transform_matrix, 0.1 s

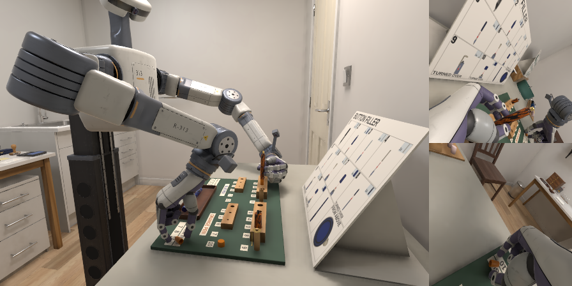R 374 -366 828, 0 0 -100, -83 -55 0, 14, tips 15 26 124, 15 67 125, 6 43 75, -10 40 66, -22 40 60. L 550 -41 884, -55 -83 5, -82 55 18, 10, tips 15 -33 125, 24 -57 126, 6 -59 126, -10 -43 55, -22 -42 51. Base. Camera 570 -825 1121, -22 96 -18, 97 22 -3
right matrix: 0.554 -0.833 0.000 0.374 -0.833 -0.554 -0.003 -0.366 0.003 0.002 -1.000 0.828; gripper: 0.014; thumb: 0.015 0.026 0.124; index: 0.015 0.067 0.125; middle: 0.006 0.043 0.075; ring: -0.010 0.040 0.066; little: -0.022 0.040 0.060
left matrix: 0.180 -0.816 -0.549 0.550 -0.058 0.548 -0.834 -0.041 0.982 0.182 0.051 0.884; gripper: 0.010; thumb: 0.015 -0.033 0.125; index: 0.024 -0.057 0.126; middle: 0.006 -0.059 0.126; ring: -0.010 -0.043 0.055; little: -0.022 -0.042 0.051
base: 0.000 0.000 0.000

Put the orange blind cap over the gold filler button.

right matrix: 0.554 -0.832 0.001 0.374 -0.832 -0.554 -0.003 -0.366 0.003 0.001 -1.000 0.825; index: 0.015 0.068 0.125; ring: -0.010 0.040 0.067; little: -0.021 0.040 0.060
left matrix: 0.182 -0.816 -0.549 0.550 -0.058 0.549 -0.834 -0.041 0.982 0.183 0.053 0.884; gripper: 0.000; thumb: 0.015 -0.043 0.122; index: 0.023 -0.051 0.123; middle: 0.006 -0.054 0.124; ring: -0.010 -0.043 0.056; little: -0.021 -0.042 0.051
